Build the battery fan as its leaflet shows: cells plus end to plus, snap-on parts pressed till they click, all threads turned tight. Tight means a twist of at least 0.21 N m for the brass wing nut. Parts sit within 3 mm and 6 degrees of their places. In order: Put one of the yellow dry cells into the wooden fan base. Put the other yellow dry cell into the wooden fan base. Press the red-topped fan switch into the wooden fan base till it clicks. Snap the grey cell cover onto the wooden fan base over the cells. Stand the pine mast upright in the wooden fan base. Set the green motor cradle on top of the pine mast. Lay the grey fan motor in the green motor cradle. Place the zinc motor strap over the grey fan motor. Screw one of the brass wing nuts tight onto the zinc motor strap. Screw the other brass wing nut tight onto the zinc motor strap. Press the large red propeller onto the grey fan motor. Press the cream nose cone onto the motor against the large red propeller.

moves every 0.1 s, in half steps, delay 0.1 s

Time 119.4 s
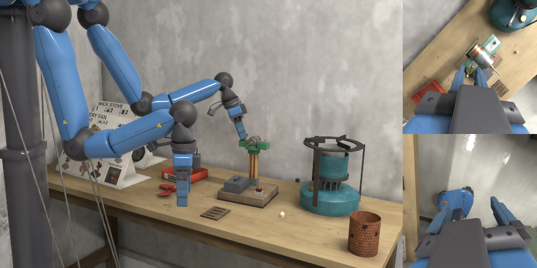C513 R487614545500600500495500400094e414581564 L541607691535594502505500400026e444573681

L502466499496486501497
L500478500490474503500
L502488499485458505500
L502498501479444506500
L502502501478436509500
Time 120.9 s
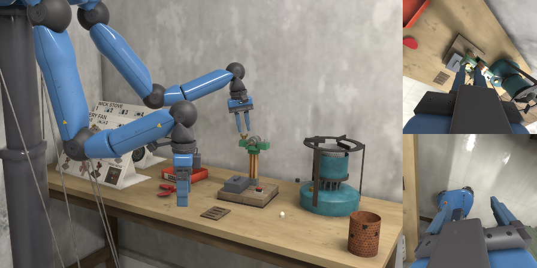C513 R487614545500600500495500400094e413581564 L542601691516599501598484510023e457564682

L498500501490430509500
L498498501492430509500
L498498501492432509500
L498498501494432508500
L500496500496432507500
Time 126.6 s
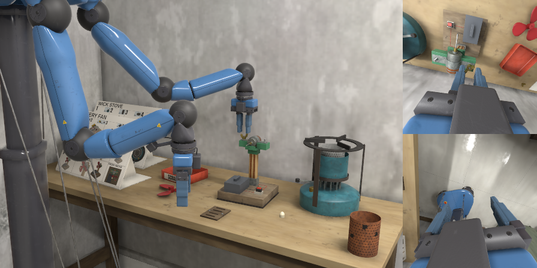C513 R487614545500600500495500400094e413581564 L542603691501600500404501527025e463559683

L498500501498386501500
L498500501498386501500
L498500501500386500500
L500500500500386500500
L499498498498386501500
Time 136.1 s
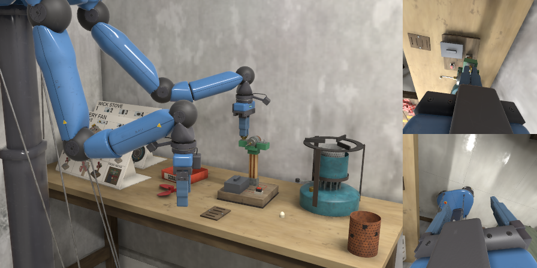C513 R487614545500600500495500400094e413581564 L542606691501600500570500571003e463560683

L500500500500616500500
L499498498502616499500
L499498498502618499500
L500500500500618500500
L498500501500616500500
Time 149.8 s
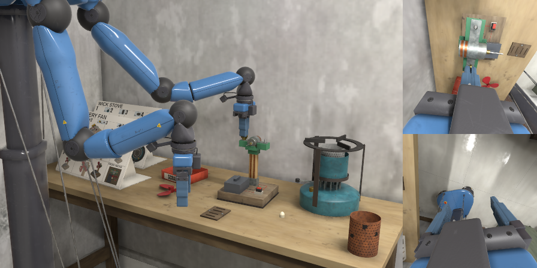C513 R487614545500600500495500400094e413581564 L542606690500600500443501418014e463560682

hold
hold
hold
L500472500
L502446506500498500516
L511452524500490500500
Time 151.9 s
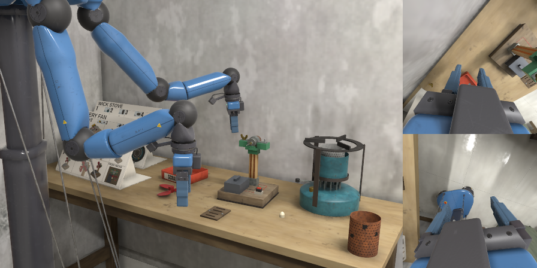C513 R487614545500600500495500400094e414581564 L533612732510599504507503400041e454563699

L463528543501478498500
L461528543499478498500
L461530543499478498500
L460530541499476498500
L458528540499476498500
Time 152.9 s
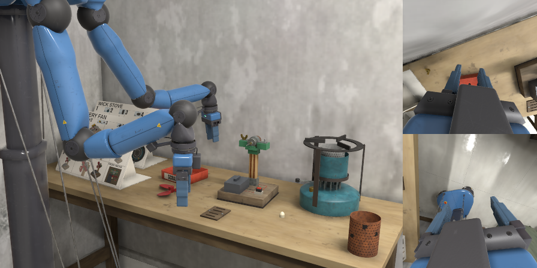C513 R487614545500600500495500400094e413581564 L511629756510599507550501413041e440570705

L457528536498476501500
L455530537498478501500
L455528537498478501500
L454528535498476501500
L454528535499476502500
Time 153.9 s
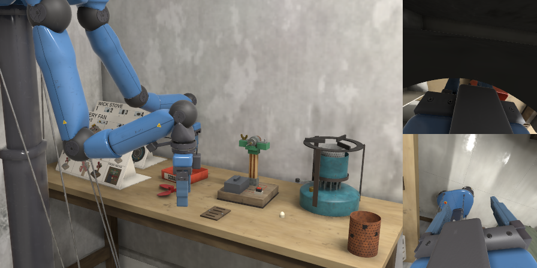C513 R487614545500600500495500400094e414581564 L485645775504600505583499445041e433569713

L449528526495476504500
L453526523495478504500
L465520517495484504500
L478512509497490503500
L490504503
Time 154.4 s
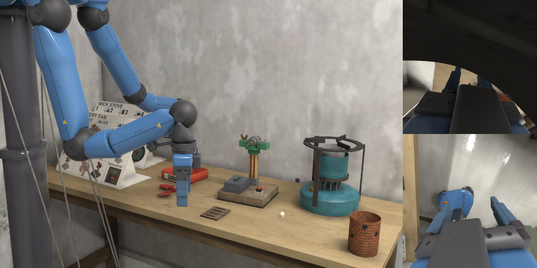C513 R487614545500600500495500400094e413581564 L474652781500600500592500462041e431567719

hold
hold
hold
hold
L490516503
L483532507500502500500
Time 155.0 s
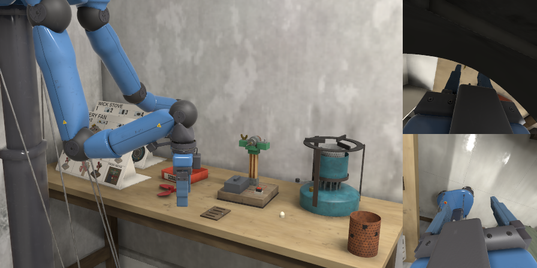C513 R487614545500600500495500400094e413581564 L473653782500600500593500463041e431567719

L489538505
L498536501
L500526500
L500514500
L499506498
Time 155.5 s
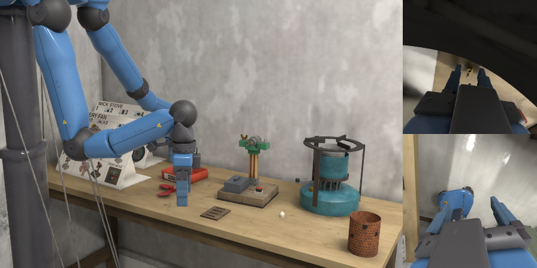C513 R487614545500600500495500400094e413581564 L471662782500600500592500462041e434562725

hold
L500500500
L500500500500500500460
hold
hold
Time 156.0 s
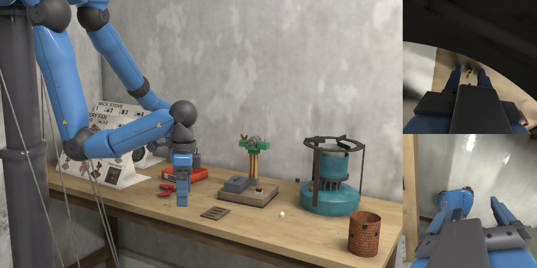C513 R487614545500600500495500400094e413581564 L471663782500600500592500462041e434562725

hold
hold
hold
hold
hold
L500472500
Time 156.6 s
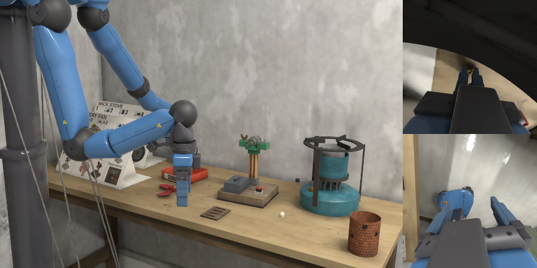C513 R487614545500600500495500400094e413581564 L471663782500600500592500462013e434562725

L501444498
L507430489
L516422485
L525418480
L530418476
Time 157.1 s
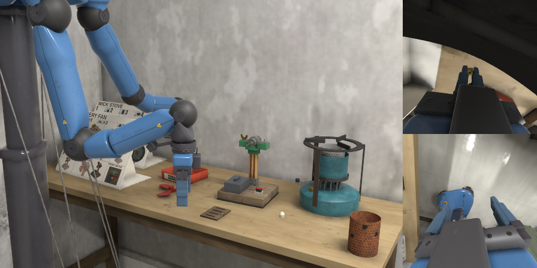C513 R487614545500600500495500400094e413581564 L474643779500600501592500462013e429570715

L534418475
L534418475
L536420468
L540424459
L547432440
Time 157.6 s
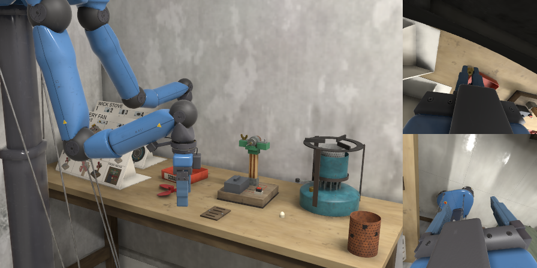C513 R487614545500600500495500400094e414581564 L483623772500600501592500462013e432571710

L554442423
L561454411500498500500
L567462403499492498500
L574468407499482496500
L585470414501470496500
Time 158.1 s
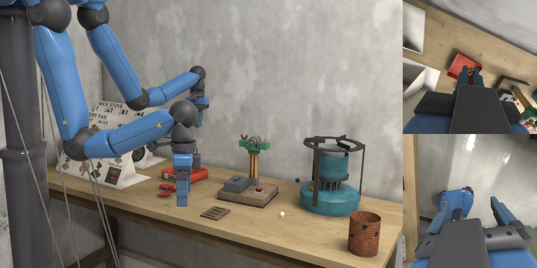C513 R487614545500600500495500400094e414581564 L499609749501600501594500466013e438571702

L593474422502460493500
L597480427499450490500
L599480426497444490500
L596478425497442490500
L593478422496440493500
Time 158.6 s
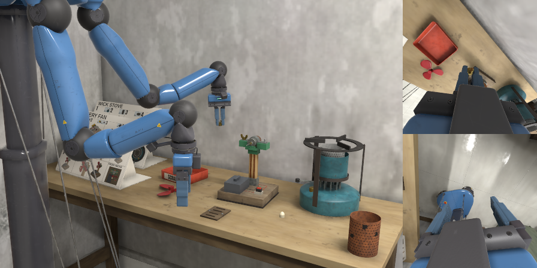C513 R487614545500600500495500400094e414581564 L526603727506600503599494511013e452565696

L592480418494438493500
L588480417493438496500
L583480414491436498500
L576480414493432504500
L566482413494432508500
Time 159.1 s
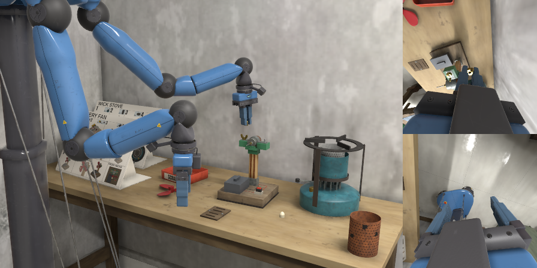C513 R487614545500600500495500400094e413581564 L550598704507600501575494566013e471551688

L549486414494434508500
L534494419495434506500
L519508432499444502500
L509522447500458500500
L504526472498476499500
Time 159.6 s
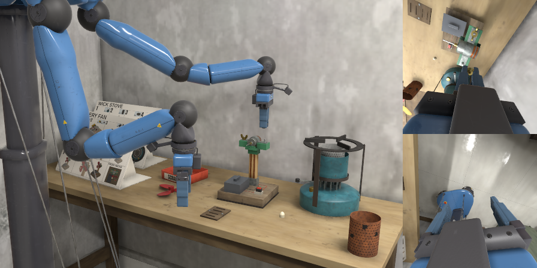C513 R487614545500600500495500400094e413581564 L561597682500600500526500597013e480539679

L502520493
L501512502
L499504502500500500500
L498500501
hold
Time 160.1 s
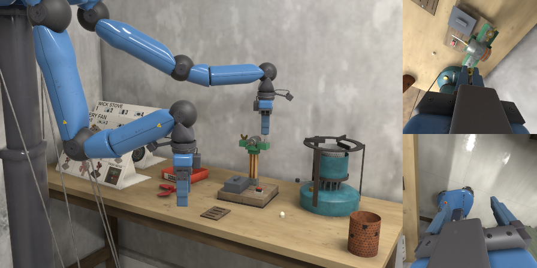C513 R487614545500600500495500400094e413581564 L561601680501600499519501598013e480538678

hold
hold
hold
L499506498
L499512498499500498500
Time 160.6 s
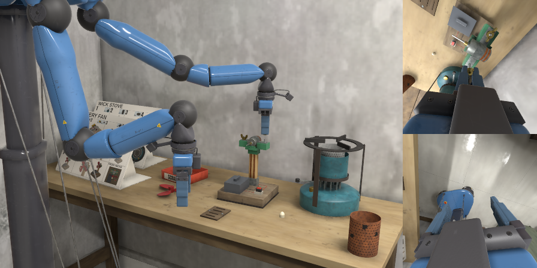C513 R487614545500600500495500400094e414581564 L561601680501600499519501598013e481538678

L499514498
L499516498
L500514500
L500514500
L500512500
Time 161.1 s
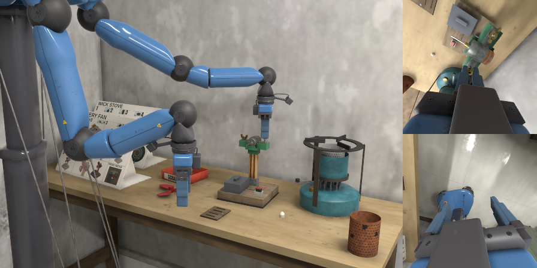C513 R487614545500600500495500400094e413581564 L561606680502600499519501598013e481538678

L500512500
hold
hold
hold
L500502500
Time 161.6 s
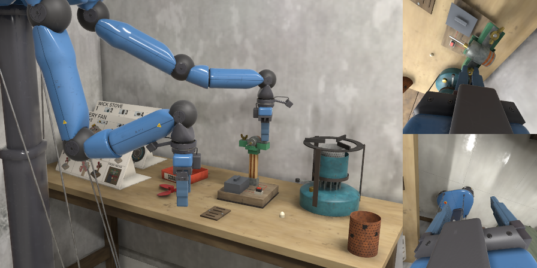C513 R487614545500600500495500400094e413581564 L561608680502600499519500598013e481538678

L500504500
hold
hold
L498504501501550498500
L498502499501600498500
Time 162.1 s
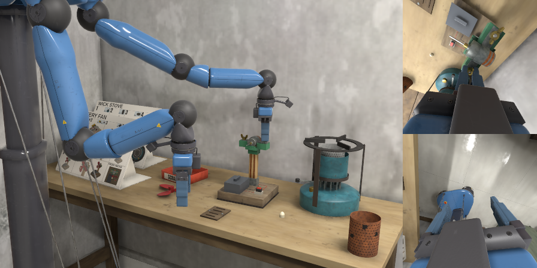C513 R487614545500600500495500400094e413581564 L561608680502600499534500594013e481538678

L499502498501616498500
L500502500503618497500
L500502500503616497500
L500502500503616497500
L500502500503618497500
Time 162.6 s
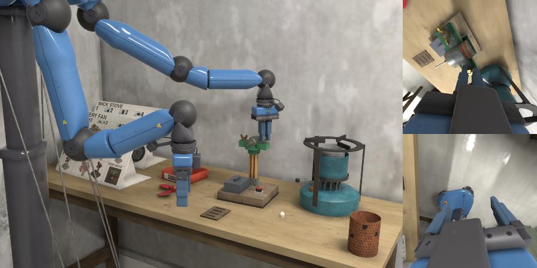C513 R487614545500600500495500400094e413581564 L561608679503600499599497510013e480540678

L500502500503616497500
L501502502501616498500
L501502502501616498500
L501502502503616497500
L500502500503616497500
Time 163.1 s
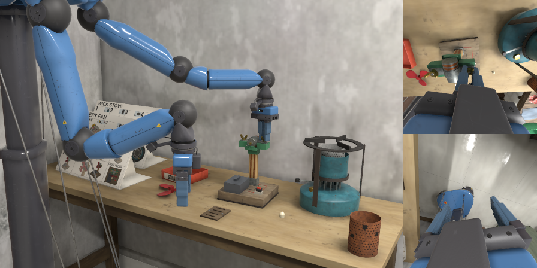C513 R487614545500600500495500400094e413581564 L561608680503600498552497415013e480540678

L500502500503616497500
L501502502503616497500
L501502502501618498500
L501502502501618498500
L501502502503616497500
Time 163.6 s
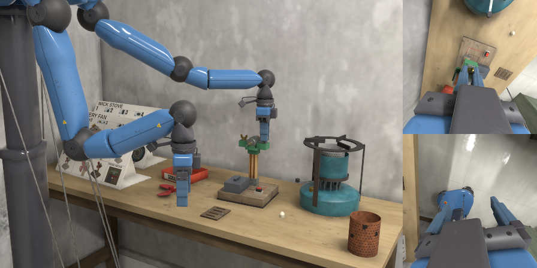C513 R487614545500600500495500400094e414581564 L561608680502600497445499416013e480539679

L501500502503616497500
L501500502503616497500
L502502501503616497500
L502502499503616497500
L502502499503616497500
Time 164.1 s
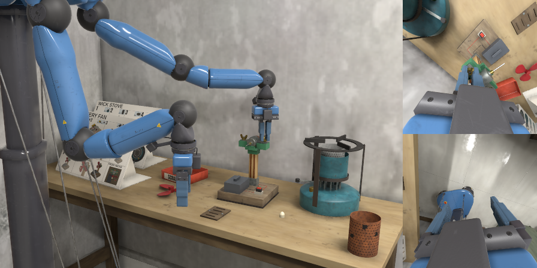C513 R487614545500600500495500400094e413581564 L561608680501600498401501513013e481538678

L502502501503616497500
L502500501503616497500
L500500500501616498500
L500502500501608498500
L502502499501568498500
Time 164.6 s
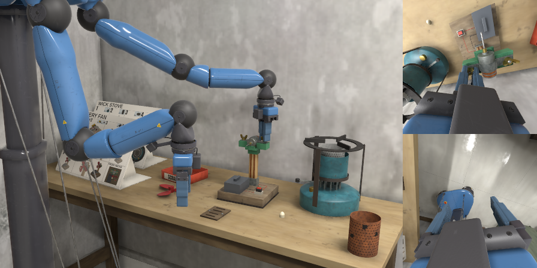C513 R487614545500600500495500400094e413581564 L561608680501600499466501594013e481537678

hold
L500500500499504498500
hold
hold
L500500500500500500510
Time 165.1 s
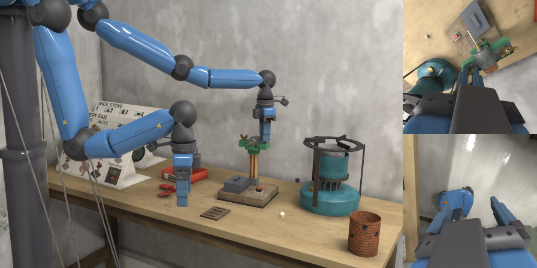C513 R487614545500600500495500400094e414581564 L561608680502600499476501597013e481538678

L502500499500500500509
hold
L500500500
L498498501500498500500
L498478501500488500500
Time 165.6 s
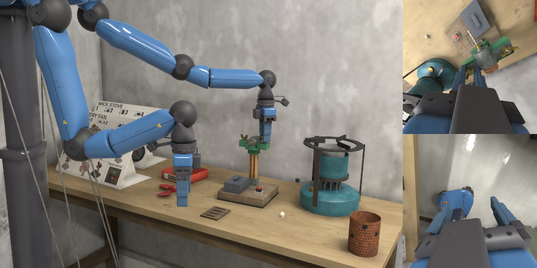C513 R487614545500600500495500400094e414581564 L561608680501600499475501597022e481538678

L498462501499472498500
L498472501498436501500
L498492501499402502503
L500498500499390502500
L499500498496386501500
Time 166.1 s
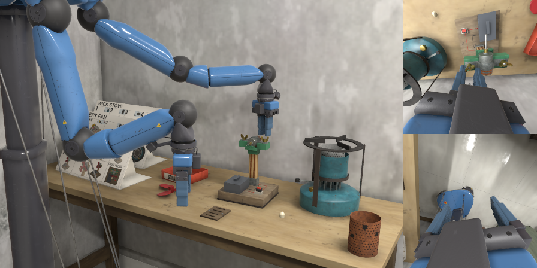C513 R487614545500600500495500400094e413581564 L561603680502600499419502559022e480539678

L500500500496386501500
L498500501499386502500
L498498501499386502500
L498500501498386501500
L500500500496386501500
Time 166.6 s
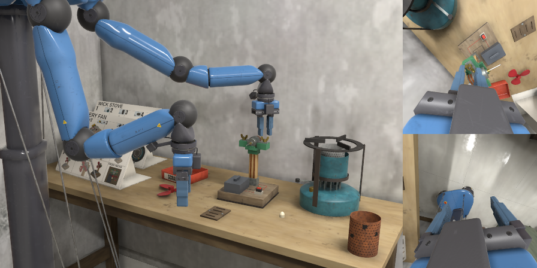C513 R487614545500600500495500400094e414581564 L561603680502600498411501455025e479540678

L500500500496386501500
L500498500499386502500
L500500500497386503500
L500498500496386501500
L498500501498384501500
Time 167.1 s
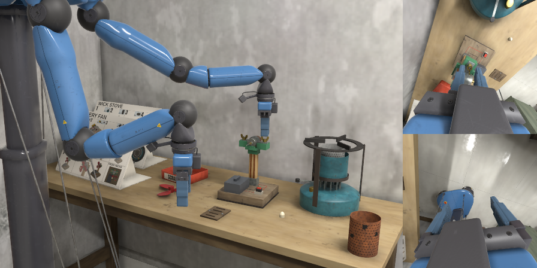C513 R487614545500600500495500400094e413581564 L561603680503600498500498400025e479540679

L500500500498386501500
L500498500496386501500
L500498500497386503500
L500500500497386503500
L500500500498386501500
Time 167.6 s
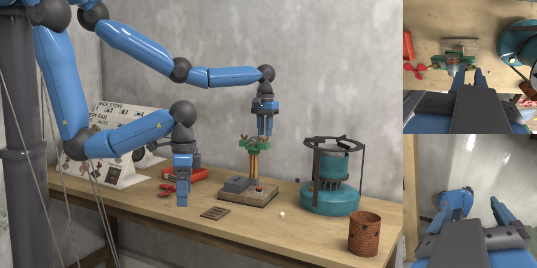C513 R487614545500600500495500400094e413581564 L561603680503600498590497456025e479540678

L498500501498386501500
L498498501496386501500
L500498500496386501500
L500500500499386502500
L500500500499384502500
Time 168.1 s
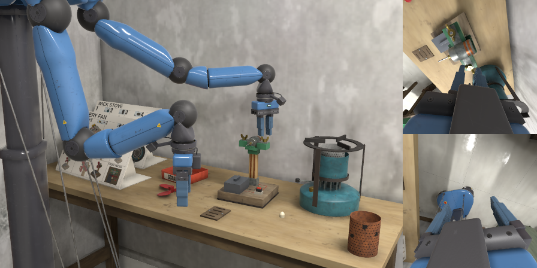C513 R487614545500600500495500400094e413581564 L561603680502600499580499560025e479540678

L500498500498386501500
L500500500498394501500
L498510499498434501500
L499518498500486500475
L500514500502548499500
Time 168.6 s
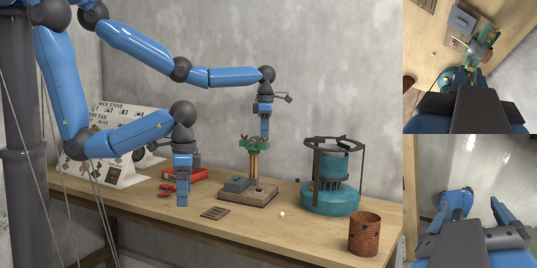C513 R487614545500600500495500400094e413581564 L561605680502600499521500598025e480540678

L500504500501594498500
L500500500501612498500
L500500500502616499500
L500498500504616499500
L500498500503616497500
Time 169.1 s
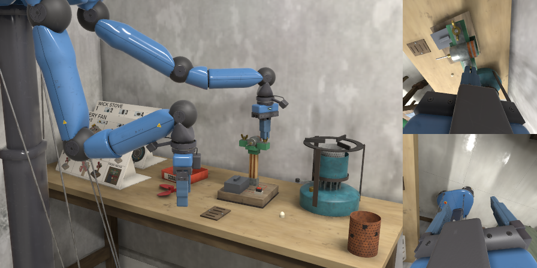C513 R487614545500600500495500400094e413581564 L561606680503600499594498533003e479540678

L500498500501616498500
L500498500502618499500
L500500500504616499500
L500500500503616497500
L500500500503618497500
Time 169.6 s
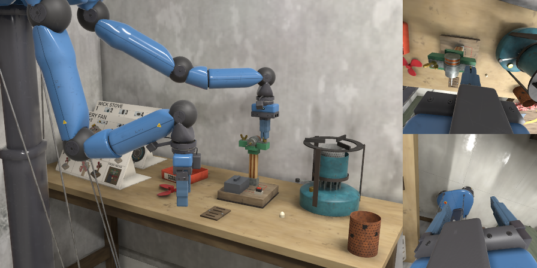C513 R487614545500600500495500400094e413581564 L561606680503600498570497429003e480540678

L500500500503616497500
L500500500503616497500
L500502500503618497500
L500502500501616498500
L500504500501616498500
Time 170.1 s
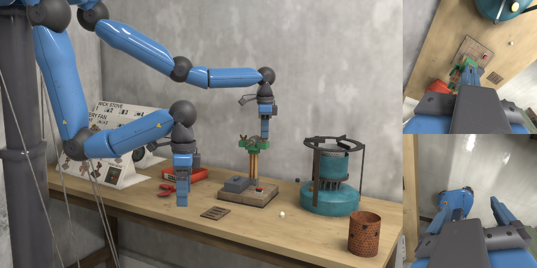C513 R487614545500600500495500400094e413581564 L561605680502600498466499406003e480539678

L501504502501616498500
L500504500501616498500
L500504500501616498500
L499504498501616498500
L499502498501616498500
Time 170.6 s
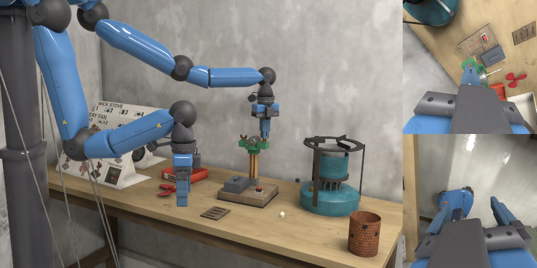C513 R487614545500600500495500400094e413581564 L561605680501600499401501489003e480539678

L500502500501616498500
L500502500501616498500
L500500500501616498500
L500500500501618498500
L500500500502610499500
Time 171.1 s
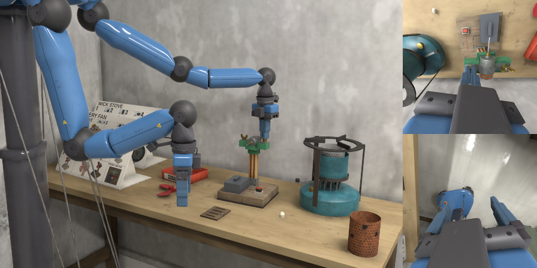C513 R487614545500600500495500400094e414581564 L561606680502600499448502585003e480540678

L500500500502566499500
hold
L500498500500504500500
hold
hold
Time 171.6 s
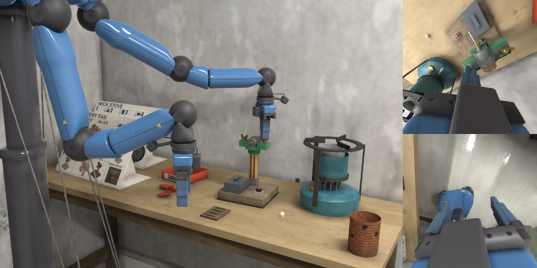C513 R487614545500600500495500400094e414581564 L561606680502600499475501597003e480539678

L500498500500500500522
hold
hold
hold
L500498500500498500500
L500490500500488500500
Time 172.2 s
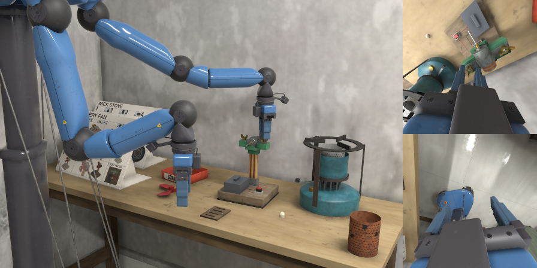C513 R487614545500600500495500400094e414581564 L561606680502600499475501597025e480539678

L498482501500472500500
L498486501498438501500
L498494499496404501500
L498498501496388501500
L498500501499386502500
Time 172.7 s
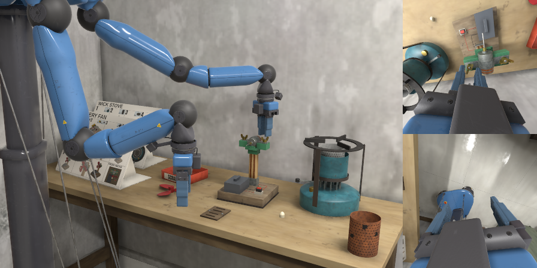C513 R487614545500600500495500400094e413581564 L561603680502600498426502567025e480540678

L500500500499386502500
L500500500498386501500
L500500500496386501500
L500500500496386501500
L500498500499386502500
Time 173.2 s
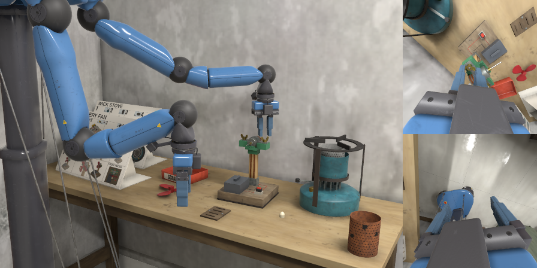C513 R487614545500600500495500400094e414581564 L561603680502600498407501464025e480540678

L498500501497386503500
L500498500496386501500
L500500500498384501500
L500500500499386502500
L500500500497388503500
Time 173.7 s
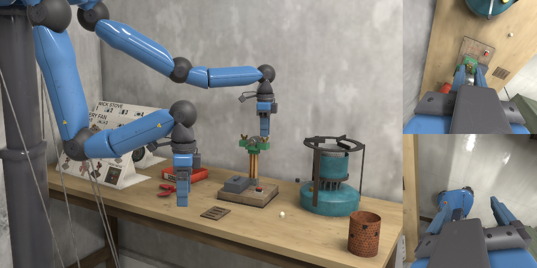C513 R487614545500600500495500400094e413581564 L561603680503600498490499400025e479540678

L500498500496386501500
L498498501498386501500
L498500501498386501500
L500500500496386501500
L500500500496386501500
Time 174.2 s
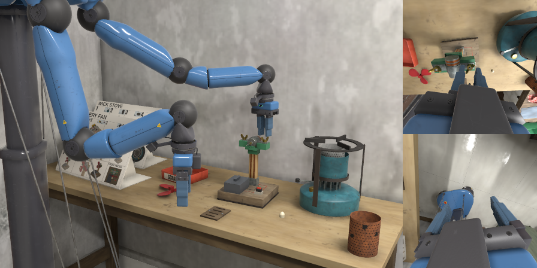C513 R487614545500600500495500400094e413581564 L561603680503600499584497446025e479541678

L500498500498386501500
L500498500499386502500
L500498500497386503500
L500498500496386501500
L498500501498386501500
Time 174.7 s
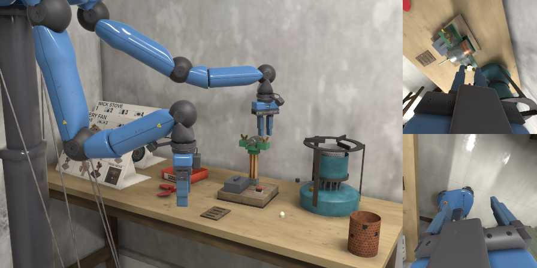C513 R487614545500600500495500400094e413581564 L561603680502600499586499551025e480540678

L498500501498386501500
L499502498498394501500
L499510498498436501500
L500516500500486500476
L500514500502546499500
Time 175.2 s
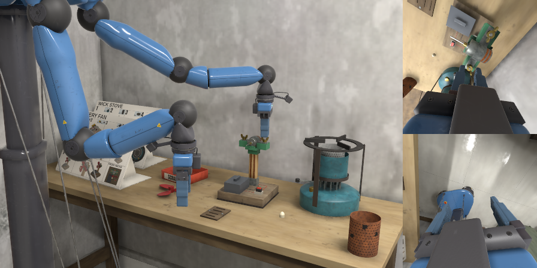C513 R487614545500600500495500400094e413581564 L561605680502600499521500598025e480540678

L500504500502594499500
L500500500502612499500
L500500500501616498500
L500498500501616498500
L498500501504616499500
